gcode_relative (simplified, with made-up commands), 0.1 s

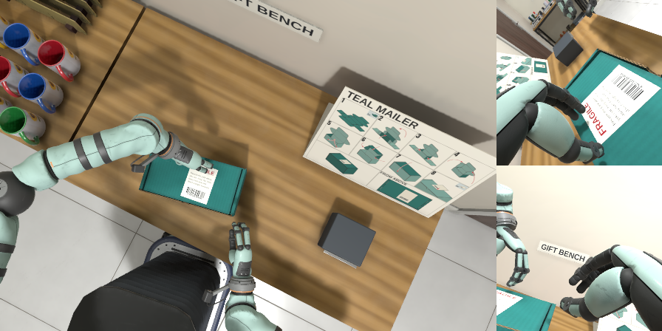R 402 -160 189, 68 48 -55, 69 -18 70, 17, tips 13 25 104, 18 55 105, 3 54 105. L 530 -5 147, -1 -1 -100, 6 100 -1, 43, tips 12 -11 105, 17 -67 106, 3 -67 106. Base. Camera 478 -181 1090, 10 4 -99, 31 -95 -1

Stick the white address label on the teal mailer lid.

T1 G91 G1 X-0.4 Y-0.2 Z0.2 A0.0 B0.0 C0.0 S17.4
T2 G91 G1 X-6.7 Y16.1 Z9.0 A0.2 B-0.5 C1.3 S42.1
